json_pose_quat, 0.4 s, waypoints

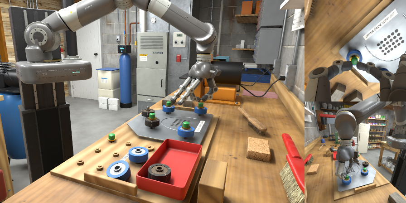R 513 522 994, 0 0 -100, -25 -97 0, 9, tips 0 -19 158, 30 124 157, 0 13 160, -30 123 158. Camera 1115 -222 1234, -76 59 -26, 61 79 1
{"arm": {"position": [0.513, 0.522, 0.994], "rotation": [0.000, 0.992, -0.124, 0.001], "gripper": 0.009, "thumb": [0.000, -0.019, 0.158], "index": [0.030, 0.124, 0.157], "middle": [0.000, 0.013, 0.160], "ring": [-0.030, 0.123, 0.158]}}

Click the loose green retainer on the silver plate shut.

{"arm": {"position": [0.513, 0.523, 0.985], "gripper": 0.000, "thumb": [0.000, -0.012, 0.158], "index": [0.030, 0.125, 0.157], "middle": [0.000, 0.007, 0.160], "ring": [-0.030, 0.125, 0.157]}}
